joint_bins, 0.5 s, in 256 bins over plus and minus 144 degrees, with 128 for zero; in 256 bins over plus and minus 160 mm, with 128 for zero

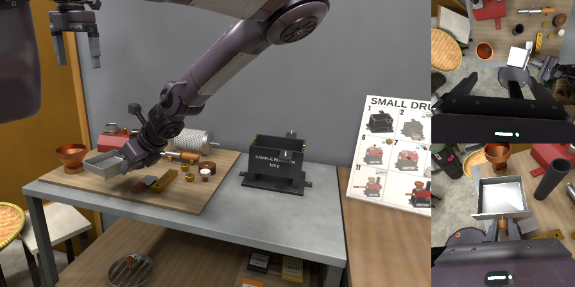R joints 84 26 -125 97 -12 2 -106, 446 63 90, 8 67 -74, 99 -12 -1, 19. L joints 138 40 -130 109 -73 31 152, 462 213 352, 0 0 -100, 0 -100 0, 110. Torso joints 835. Base. Camera -102 -448 439, 84 40 -36, 43 -90 2

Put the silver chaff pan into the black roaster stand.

130 141 130 136 123 120 135 1 128 128 128 128 128 128 128 255 129 128 128 128
